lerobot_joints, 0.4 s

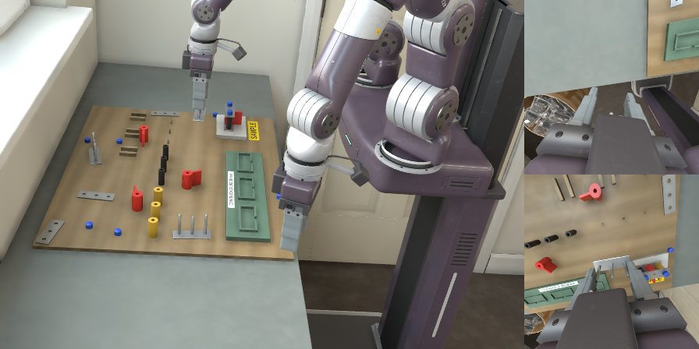R joints -2 30 14 98 0 38 5, 469 -175 137, 0 0 -100, -6 -100 0, 57. L joints 38 6 27 119 0 28 -58, 291 368 152, 0 0 -100, -34 -94 0, 50. Torso joints 703. Base. Camera 448 1184 759, -9 -85 -52, -99 5 11
{"right_j1.pos": -1.8, "right_j2.pos": 30.0, "right_j3.pos": 14.2, "right_j4.pos": 98.2, "right_j5.pos": 0.2, "right_j6.pos": 37.5, "right_j7.pos": 4.9, "right_grip.pos": 60, "left_j1.pos": 38.0, "left_j2.pos": 6.0, "left_j3.pos": 27.2, "left_j4.pos": 118.7, "left_j5.pos": 0.3, "left_j6.pos": 27.9, "left_j7.pos": -58.1, "left_grip.pos": 53, "t1.pos": 703.3, "forward.pos": 0.0, "left.pos": 0.0, "turn_left.pos": 0.0}

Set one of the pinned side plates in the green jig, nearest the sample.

{"right_j1.pos": -14.1, "right_j2.pos": 19.1, "right_j3.pos": 19.6, "right_j4.pos": 112.9, "right_j5.pos": 0.7, "right_j6.pos": 29.0, "right_j7.pos": 14.6, "right_grip.pos": 50, "left_j1.pos": 38.0, "left_j2.pos": 6.0, "left_j3.pos": 27.2, "left_j4.pos": 118.7, "left_j5.pos": 0.4, "left_j6.pos": 27.9, "left_j7.pos": -58.1, "left_grip.pos": 53, "t1.pos": 703.3, "forward.pos": 0.0, "left.pos": -0.1, "turn_left.pos": 0.0}
